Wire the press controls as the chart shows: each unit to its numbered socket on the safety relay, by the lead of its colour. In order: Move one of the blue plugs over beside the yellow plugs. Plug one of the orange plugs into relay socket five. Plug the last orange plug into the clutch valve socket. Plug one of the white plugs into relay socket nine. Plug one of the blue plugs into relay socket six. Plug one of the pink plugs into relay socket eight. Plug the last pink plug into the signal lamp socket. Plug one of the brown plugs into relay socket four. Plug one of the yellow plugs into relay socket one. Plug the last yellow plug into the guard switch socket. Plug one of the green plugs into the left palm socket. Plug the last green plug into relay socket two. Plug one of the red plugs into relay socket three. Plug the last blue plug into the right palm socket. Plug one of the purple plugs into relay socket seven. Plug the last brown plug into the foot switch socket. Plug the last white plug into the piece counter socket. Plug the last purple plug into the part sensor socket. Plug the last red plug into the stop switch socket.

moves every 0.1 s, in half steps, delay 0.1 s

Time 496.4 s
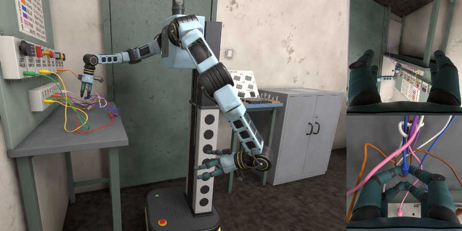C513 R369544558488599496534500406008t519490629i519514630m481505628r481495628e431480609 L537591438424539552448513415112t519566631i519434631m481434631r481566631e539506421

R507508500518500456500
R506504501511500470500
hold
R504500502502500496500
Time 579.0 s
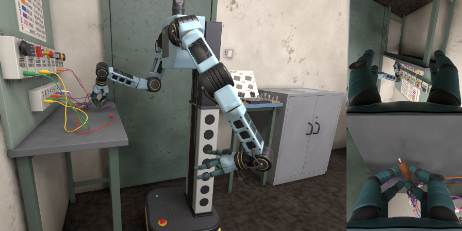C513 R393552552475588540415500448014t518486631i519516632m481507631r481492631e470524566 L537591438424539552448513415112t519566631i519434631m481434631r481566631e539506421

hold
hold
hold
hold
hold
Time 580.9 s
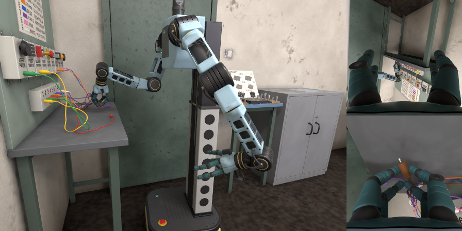C513 R393552551475588540415500447014t518486631i519516632m481507631r481492631e470524565 L537591438424539552448513415112t519566631i519434631m481434631r481566631e539506421

R509498450492486496500e486494498
R509498450493486493500e484494499
R509496450493486493500e485494496
R509498450491486494500e484494494
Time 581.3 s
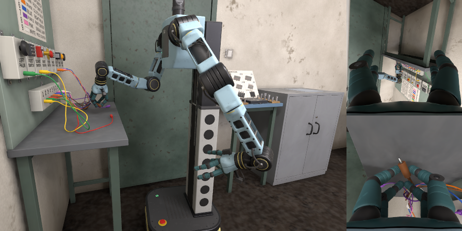C513 R394551541475591533420500439014t518486631i519516632m481507631r481492631e467522565 L537591438424539552448513415112t519566631i519434631m481434631r481566631e539506421

R510498449491486494500e489492491
R510498449491486494500e485492493
R508498453492488496500e482492495
R505498469495492496500e486494500
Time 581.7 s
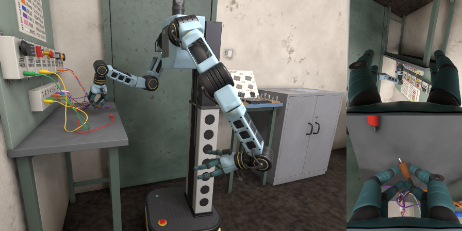C513 R395551532475593528425500434014t518486631i519516632m481507631r481492631e466521563 L537591438424539552448513415112t519566631i519434631m481434631r481566631e539506421

hold
R503498498
hold
hold
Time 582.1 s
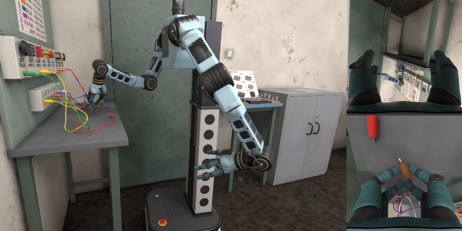C513 R396551528476594525427500431013t518486631i519516632m481507631r481492631e464521563 L537591438424539552448513415112t519566631i519434631m481434631r481566631e539506421

hold
hold
hold
hold
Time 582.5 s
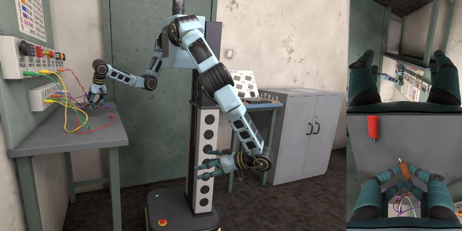C513 R396551528476594525427500431013t518486631i519516632m481507631r481492631e464521563 L537591438424539552448513415112t519566631i519434631m481434631r481566631e539506421

hold
hold
hold
hold
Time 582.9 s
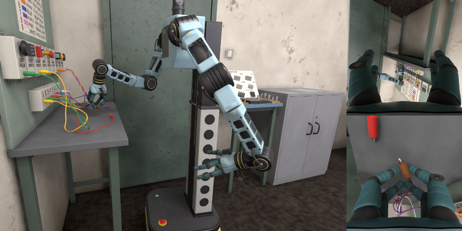C513 R396551528476594525427500431013t518486631i519516632m481507631r481492631e464521563 L537591438424539552448513415112t519566631i519434631m481434631r481566631e539506421

hold
hold
hold
hold
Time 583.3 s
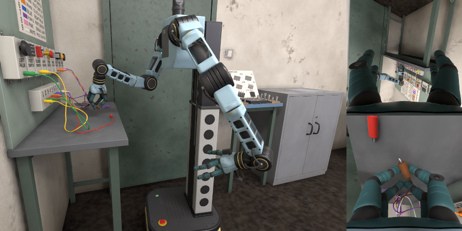C513 R396551528476594525427500431013t518486631i519516632m481507631r481492631e464521563 L537591438424539552448513415112t519566631i519434631m481434631r481566631e539506421

hold
hold
hold
hold
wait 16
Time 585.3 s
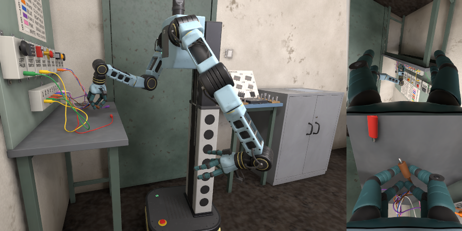C513 R396551528476594525427500431013t518486631i519516632m481507631r481492631e464521563 L537591438424539552448513415112t519566631i519434631m481434631r481566631e539506421

hold
hold
hold
hold
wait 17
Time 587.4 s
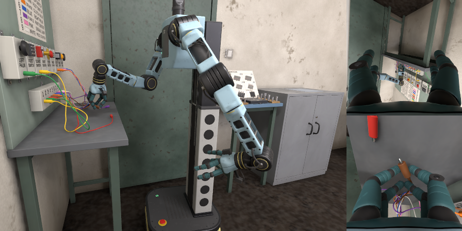C513 R396551528476594525427500431013t518486631i519516632m481507631r481492631e464521563 L537591438424539552448513415112t519566631i519434631m481434631r481566631e539506421

hold
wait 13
R506498484500498500500
R510498466499498498500e492492489
R514496454497496500500e485490489
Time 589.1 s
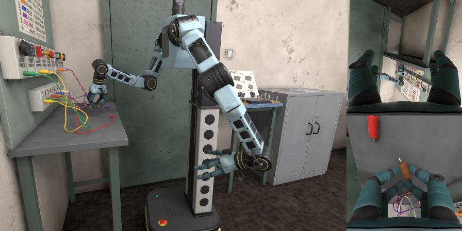C513 R396551527476594525428500431013t518486631i519516632m481507631r481492631e464520563 L537591438424539552448513415112t519566631i519434631m481434631r481566631e539506421

R517498451e480488492
R517498451497498500500e480486489
R515498452498498497500e483486483
R515496452e483484480
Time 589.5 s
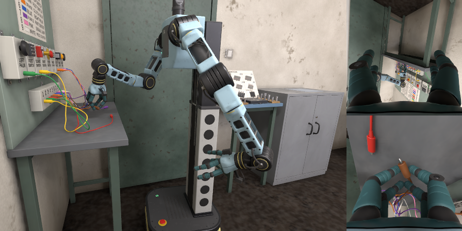C513 R399551519476594524429499430013t518486631i519516632m481507631r481492631e461518561 L537591438424539552448513415112t519566631i519434631m481434631r481566631e539506421

R516496450496496498500e482484481
R516496450e481480484
R517496454e481480484
R512496469497498500500e486486488
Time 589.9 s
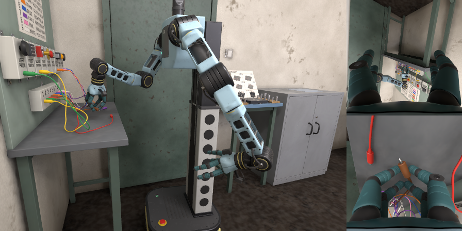C513 R401550509477595523430500429013t518486631i519516632m481507631r481492631e458515558 L537591438424539552448513415112t519566631i519434631m481434631r481566631e539506421

hold
hold
hold
R501500502499500498500
